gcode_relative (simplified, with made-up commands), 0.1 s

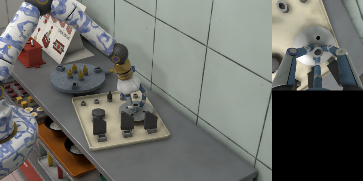R 578 -158 56, 27 -13 -95, 9 -98 16, 25, tips 0 -22 147, 17 11 146, -17 10 146. Base. Camera -466 -1195 1040, 60 60 -53, 72 -69 4

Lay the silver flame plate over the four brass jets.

G91 G1 X-0.6 Y24.2 Z12.5 A0.0 B0.4 C3.2 S10.5
M100 (thumb) 0.0 1.5 -1.0
M100 (index) -1.2 -1.1 -1.5
M100 (middle) 1.5 -0.6 -1.5
